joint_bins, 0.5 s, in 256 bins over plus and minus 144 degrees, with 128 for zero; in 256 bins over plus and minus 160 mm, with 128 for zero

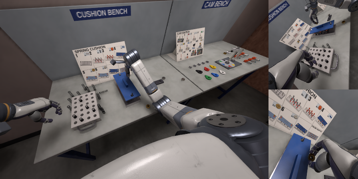R joints 39 12 -16 100 4 -103 28, 623 -211 141, -1 0 -100, 97 -25 -1, 22, tips 15 28 124, 24 65 126, 7 65 125, -10 43 56, -22 42 51. L joints 57 76 -51 130 84 -63 7, 434 232 193, -1 0 -100, -70 71 1, 25, tips 15 -27 124, 24 -67 125, 6 -67 126, -10 -40 66, -21 -39 59. Torso joints 718. Base. Camera 121 -32 586, 59 -27 -76, -41 -91 0

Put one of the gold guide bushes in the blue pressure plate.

139 129 117 111 134 137 136 20 128 128 128 128 128 128 128 128 128 128 128 128 128 128 128 128 128 128 128 128 128 128 68 128 128 128 128 128 128 128 128 128 128 128 128 128 128 128 128 128 128 128
